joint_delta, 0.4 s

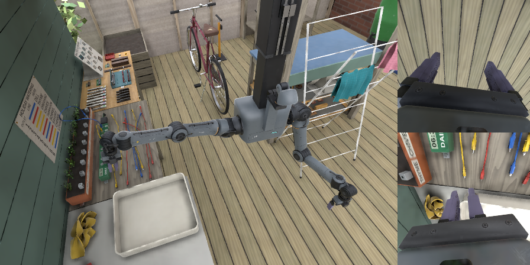R joints -22 120 -59 17 -29 85 60, 179 -941 967, 11 -23 -97, -25 93 -26, 21. L joints 14 4 20 84 -8 -99 -12, 494 392 442, 0 0 -100, 0 100 0, 94. Torso joints 103. Base. Camera 975 -534 1976, -67 8 -74, 21 97 -9

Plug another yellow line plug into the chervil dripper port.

R502468543555491405488500 L501500500500500499500500 B500500500
